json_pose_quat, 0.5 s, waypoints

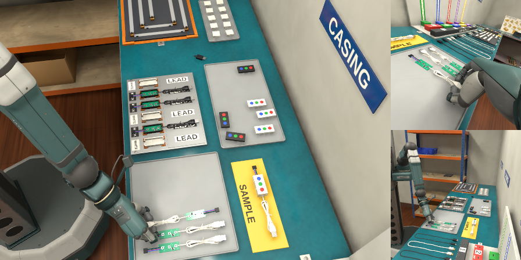R 300 -591 0, 45 -10 -89, -21 -98 1, 6, tips 18 32 106, 18 62 107, 7 43 74. Base. Camera 217 -893 846, 33 46 -82, 81 -59 -1
{"arm": {"position": [0.300, -0.591, 0.000], "rotation": [0.028, 0.966, -0.102, 0.235], "gripper": 0.006, "thumb": [0.018, 0.032, 0.106], "index": [0.018, 0.062, 0.107], "middle": [0.007, 0.043, 0.074]}, "base": [0.000, 0.000, 0.000]}

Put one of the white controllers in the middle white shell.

{"arm": {"position": [0.300, -0.590, -0.002], "rotation": [0.025, 0.966, -0.102, 0.235], "gripper": 0.000, "thumb": [0.019, 0.040, 0.102], "index": [0.020, 0.053, 0.103], "middle": [0.007, 0.043, 0.071]}}
